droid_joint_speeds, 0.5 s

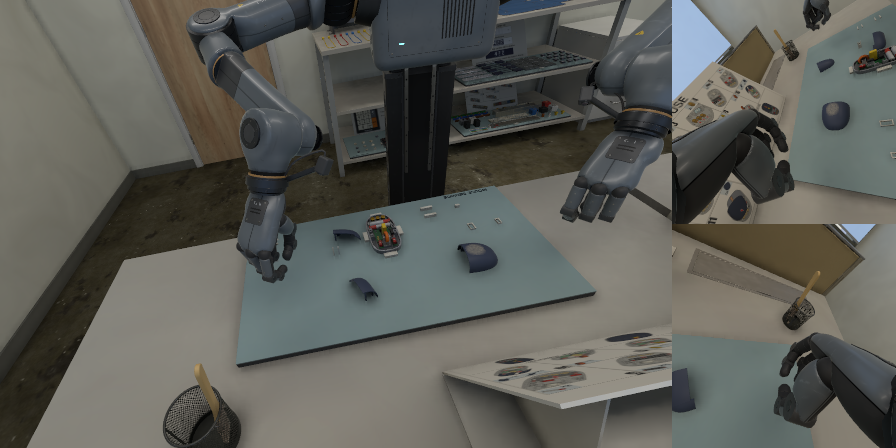R joints 51 76 -69 104 52 -62 79, 603 -339 857, -15 8 -99, 88 -44 -17, 2, tips 17 33 108, 25 59 109, 6 44 75, -13 40 67. L joints 63 76 -83 117 67 -32 20, 559 161 876, 0 0 -100, -71 71 0, 3, tips 17 -33 108, 25 -60 109, 6 -44 75, -13 -40 66. Torso joints 640. Base. Camera 992 -180 1259, -77 -11 -63, -3 99 -14

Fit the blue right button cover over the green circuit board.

[0.45, -0.77, -0.25, -0.61, 0.25, -0.78, 0.11, 0.97, 0.000, 0.000, 0.000, 0.000, 0.000, 0.000, 0.000, 0.000, 0.000, 0.000, 0.000, 0.000, 0.00, 0.00, 0.00, 0.00, 0.00, 0.00, 0.00, 0.97, 0.000, 0.000, 0.000, 0.000, 0.000, 0.000, 0.000, 0.000, 0.000, 0.000, 0.000, 0.000, 0.000, 0.000, 0.000, 0.000]
